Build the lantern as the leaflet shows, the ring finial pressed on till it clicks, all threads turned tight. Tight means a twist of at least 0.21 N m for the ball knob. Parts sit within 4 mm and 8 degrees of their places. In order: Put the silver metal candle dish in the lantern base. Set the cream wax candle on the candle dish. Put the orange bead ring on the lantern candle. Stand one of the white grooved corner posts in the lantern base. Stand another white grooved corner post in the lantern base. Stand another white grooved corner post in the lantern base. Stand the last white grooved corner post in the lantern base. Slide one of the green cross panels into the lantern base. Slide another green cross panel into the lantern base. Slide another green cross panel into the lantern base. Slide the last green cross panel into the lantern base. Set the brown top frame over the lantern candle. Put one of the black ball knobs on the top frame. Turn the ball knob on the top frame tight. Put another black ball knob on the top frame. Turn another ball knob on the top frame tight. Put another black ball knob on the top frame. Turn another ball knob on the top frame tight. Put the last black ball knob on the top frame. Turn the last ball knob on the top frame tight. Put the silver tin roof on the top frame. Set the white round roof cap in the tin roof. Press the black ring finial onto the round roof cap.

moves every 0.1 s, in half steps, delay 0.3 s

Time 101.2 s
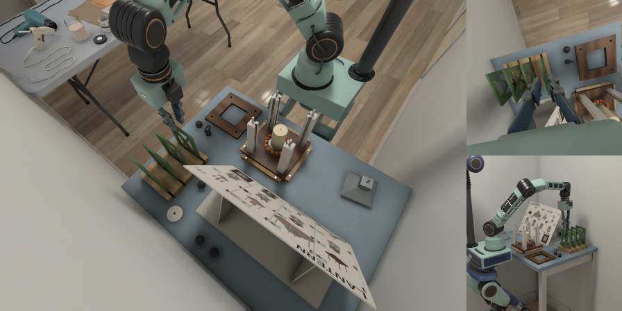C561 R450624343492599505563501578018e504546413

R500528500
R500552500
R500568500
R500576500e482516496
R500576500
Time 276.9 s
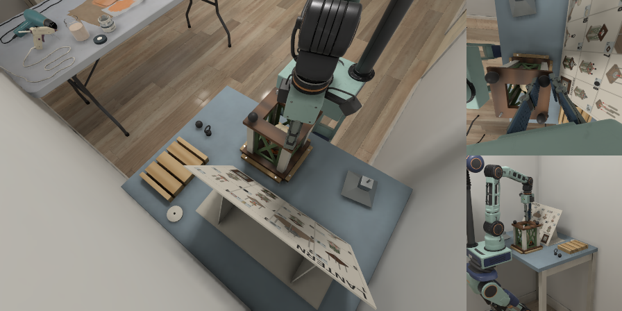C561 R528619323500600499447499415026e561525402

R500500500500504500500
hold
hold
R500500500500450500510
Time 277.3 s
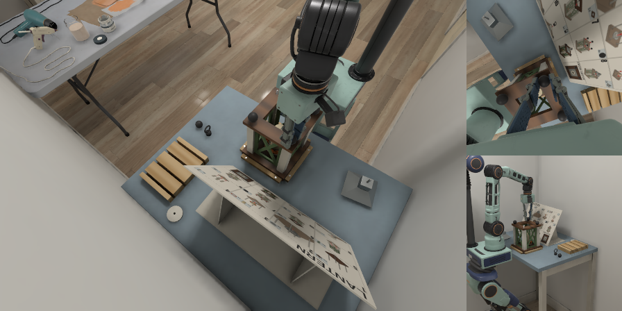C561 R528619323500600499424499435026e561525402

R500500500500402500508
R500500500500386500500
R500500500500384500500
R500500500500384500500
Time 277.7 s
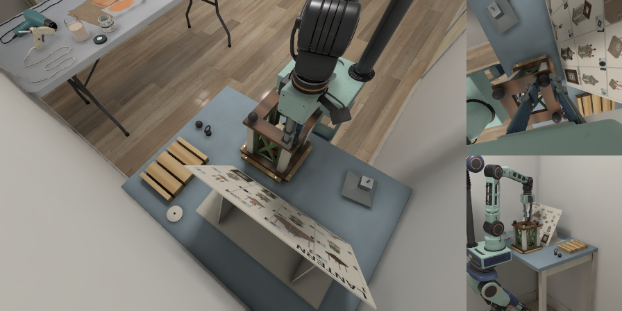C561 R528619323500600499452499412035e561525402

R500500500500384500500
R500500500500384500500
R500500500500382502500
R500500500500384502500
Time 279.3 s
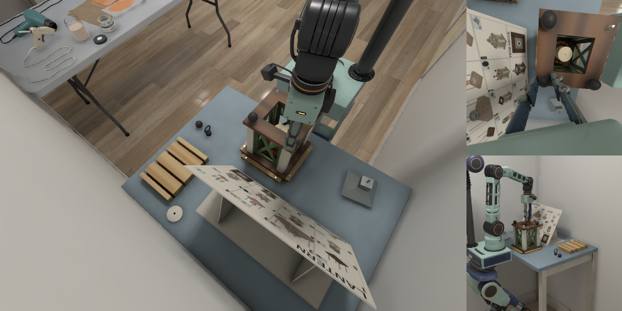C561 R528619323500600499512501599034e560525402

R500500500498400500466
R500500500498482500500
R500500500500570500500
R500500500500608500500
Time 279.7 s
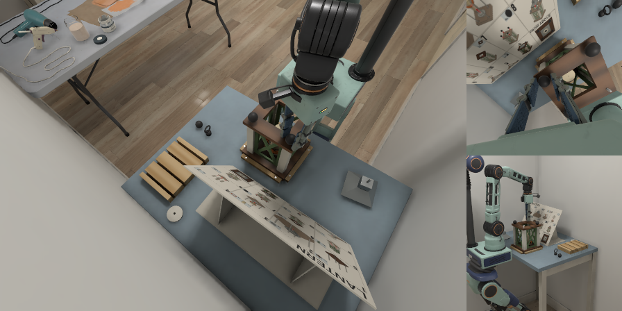C561 R528619323500600499434501575034e560525402

R500500500500616500500
R500500500500616500500
R500500502500618500500
R500500502500616500500
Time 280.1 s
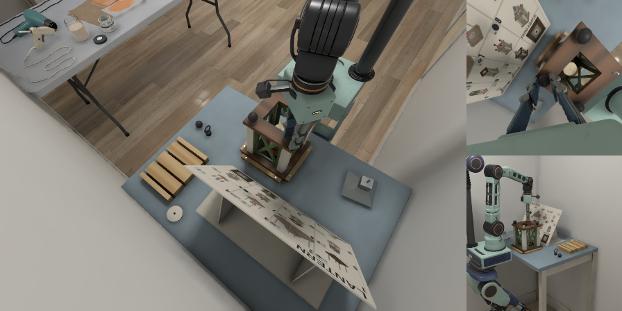C561 R528619323500600499495501600026e561525402

R500500502500616500500
R500500502500616500500
R500500502500616500500
R500500502500616498500
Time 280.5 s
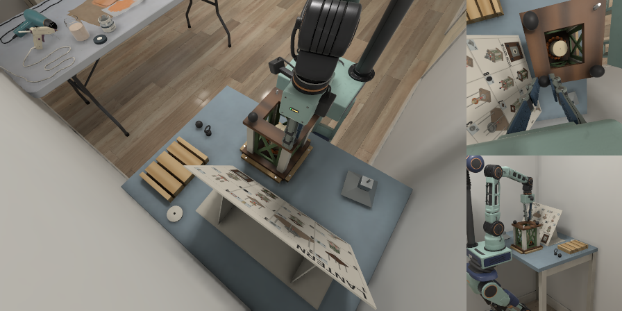C561 R528619323500600499575501567026e561525402

R500500502500616498500
R500500502500618500500
R500500502500616500500
R500500502500616500500
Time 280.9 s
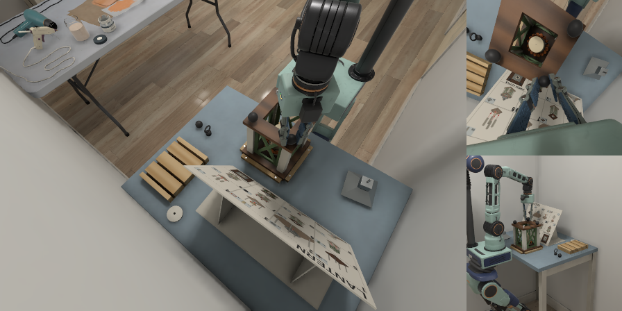C561 R528619323500600499599500485026e561525402

R500500502500616500500
R500500502498614500500
R500500502498618500500
R500500500500616500500
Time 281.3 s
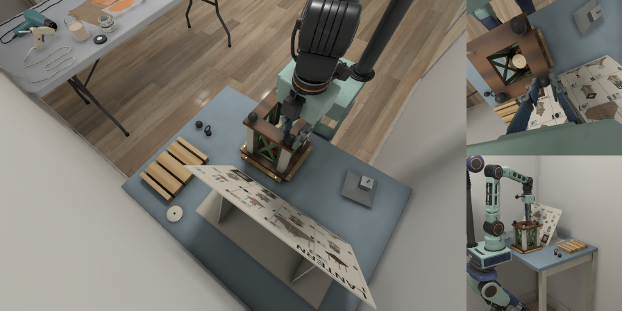C561 R528620323500600499560499420026e561525402

R500500500500616500500
R500500500498616500500
R500500500498608500500
R500500500498566500500
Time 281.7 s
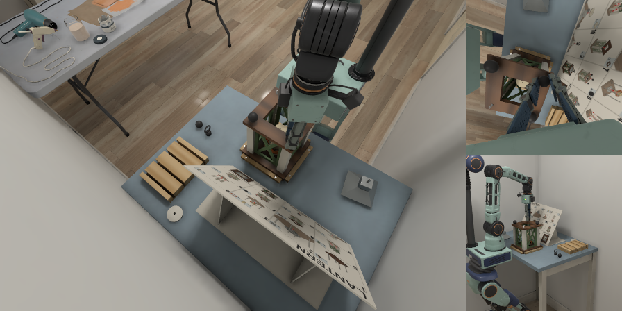C561 R528620323499600499477499403026e561525402

R500498500500524500500
hold
hold
hold
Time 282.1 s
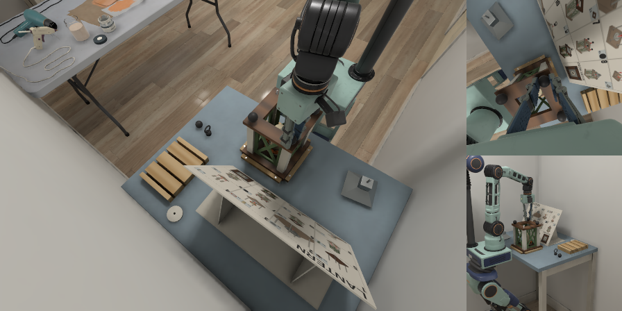C561 R528620323500600499424499435026e561525402

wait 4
R500496500500450500510
R500496500500402500508
R500496500500384500500
R500500500500384500500
R500502500500384500500
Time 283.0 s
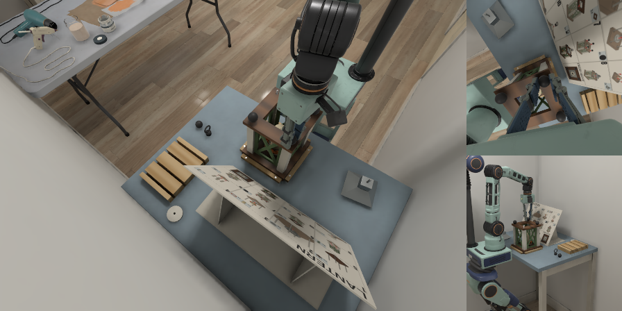C561 R528619323500600499443499418029e561525402

R500502502500384500500
R500500500500382500500
R500500500500384500500
R500500500502384500500
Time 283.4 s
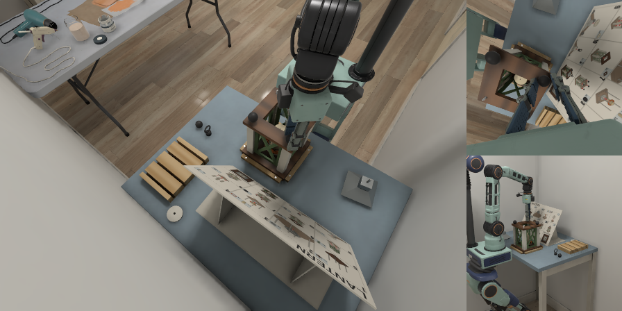C561 R528619323500600498526498403034e561525403

R500500500501382502500
R500500500500384500500
R501500502500384500500
R500500500500384500500
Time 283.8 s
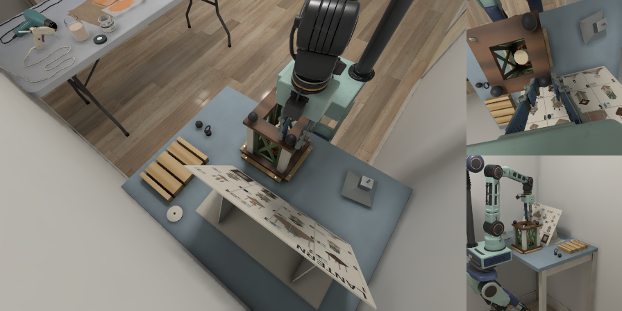C561 R528619323500600499591499459034e561525402

R500500500500384500500
R500500500500384500500
R500500500500384500500
R500500500500384500500
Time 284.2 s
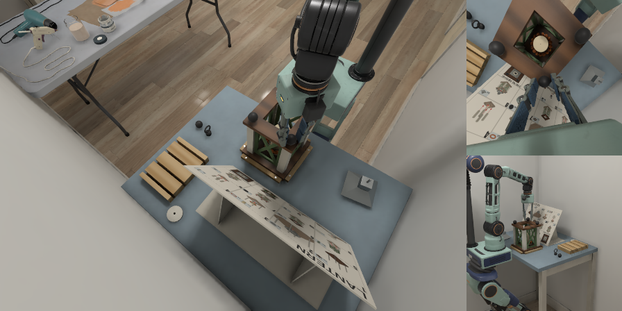C561 R528619323500600499590500544034e561525402

R500500500500382502500
R500500500500384502500
R500500500500384500500
R500500500500384500500
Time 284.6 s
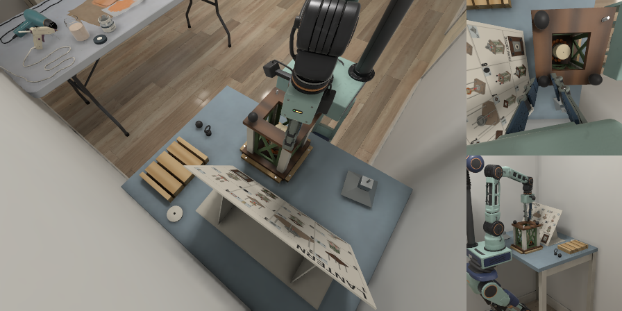C561 R528619323500600499523501597034e561525402

R500500500500400500466
R500500500500482500500
R500500500500570500500
R500500500500608500500
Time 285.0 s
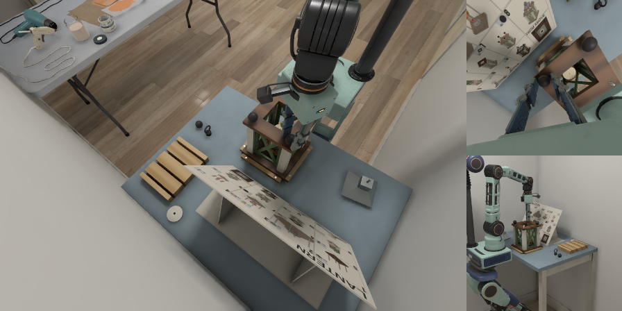C561 R528619323500600499440501580034e561525402

R500500500500616500500
R500500500500618500500
R500500502500616500500
R500500502500616500500
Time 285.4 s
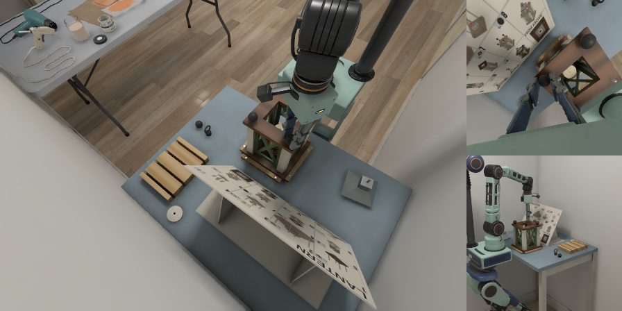C561 R528619323500600499485501599027e561525402

R500500502500616500500
R500500502500616500500
R500500502500616500500
R500500502500616500500
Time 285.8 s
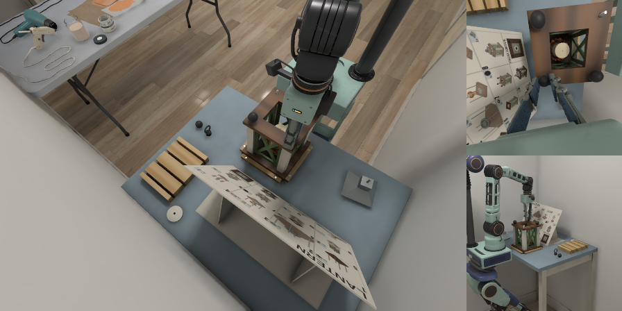C561 R528619323500600499567501574026e561525402

R500500502500616500500
R500500502500616500500
R500500502500616500500
R500500502498616500500
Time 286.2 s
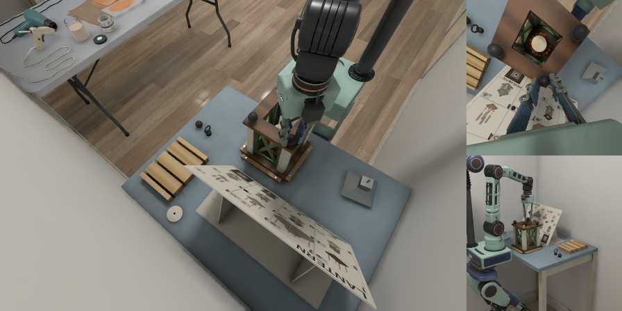C561 R528619323500600499600500496026e560525402

R500500502498616500500
R500500502500618500500
R500500500500618500500
R500500500500618500500
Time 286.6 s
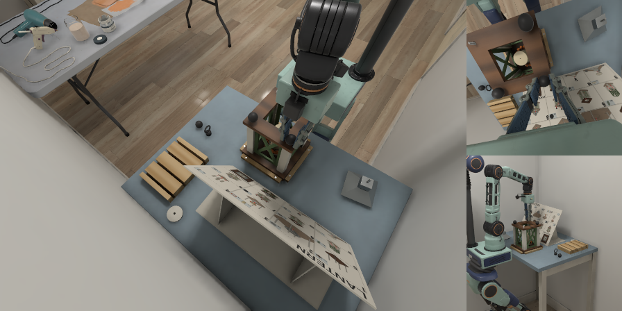C561 R528619323500600499561499421026e561525402

R500500500498616500500
R500500500498616500500
R500500500498608500500
R500500500500568500500
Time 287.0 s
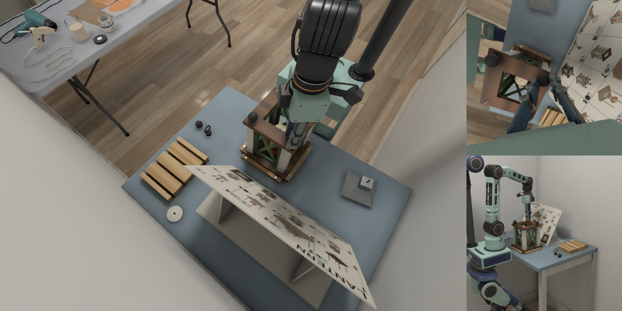C561 R528619323499600499476499403026e561525402

hold
hold
R500500500500500500500
R500500500500492500510
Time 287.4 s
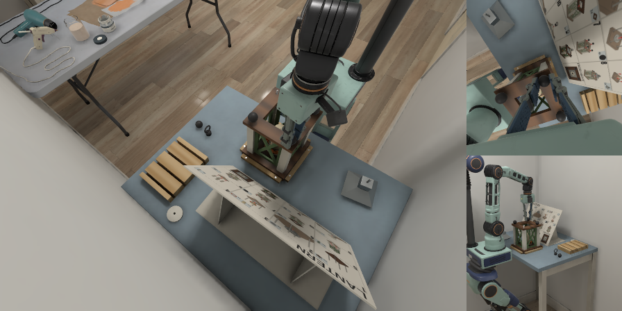C561 R528619323500600499425499434026e561525402

R500500500500452500508
R500500500500408500500
R500500500500388500500
R500500500500384500500
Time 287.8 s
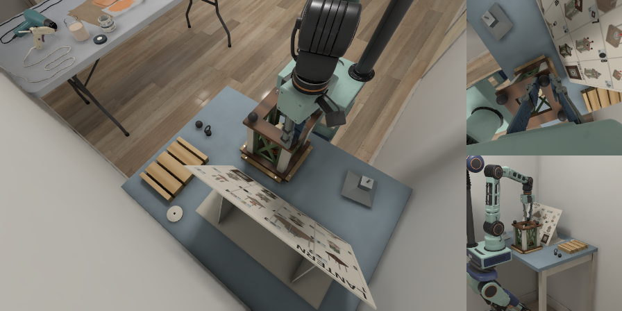C561 R528619323500600499429499430032e561525402

R500500500500384500500
R500500500500382500500
R500500500500384500500
R500500500500384500500
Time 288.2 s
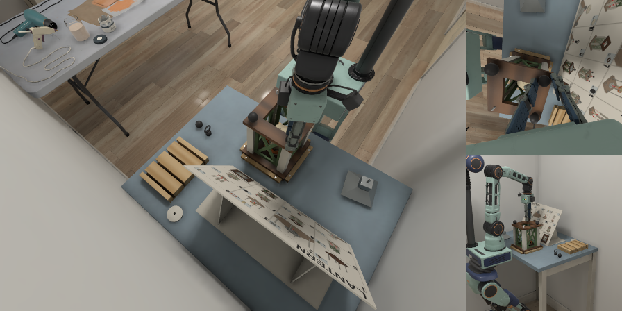C561 R528619323500600499504499400035e561525402

R500500500500382500500
R500500500500384500500
R500500500500386500500
R500500500500384502500
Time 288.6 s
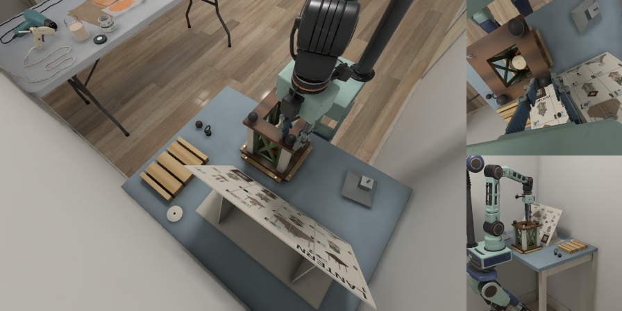C561 R528619323500600498580499440035e561525402

R500500500500382502500
R502500500502384500500
R500500500502384500500
R500500500500384500500
